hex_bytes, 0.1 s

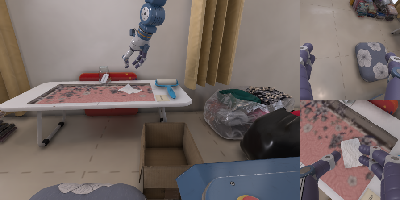R -84 114 752, -40 82 41, 72 0 70, 33, tips 0 -26 146, 12 24 147, -12 24 147. L -115 32 -191, -69 64 34, 21 -27 94, 126, tips 0 75 145, 12 -74 147, -12 -74 147. Camera 504, 0 36 93, 100 0 0

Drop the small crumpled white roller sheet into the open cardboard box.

7C5805865800800800BD08008008008008008008008008007A97DE84F800800800000800800800800800800800800800
